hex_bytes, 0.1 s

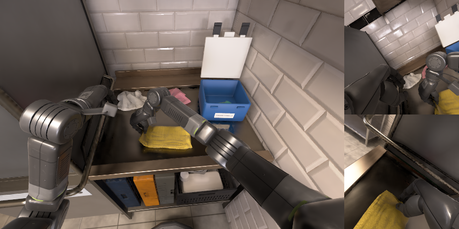R -141 566 437, 7 100 0, -100 7 2, 0, tips 16 37 125, 21 49 125, 5 52 126, -13 47 122, -27 49 109. L -198 344 368, 13 89 43, 11 42 -90, 19, tips 15 -30 124, 21 -63 125, 4 -64 125, -12 -64 122, -28 -66 110. Base. Head -6 46. Camera 1476, 0 72 70, 100 0 0

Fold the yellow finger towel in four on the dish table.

8017E17C07A97FD800FFF800800800800800800800800800800800800800800800800800800800800800CED800800800800800800800800800800800800800800800800800800800800
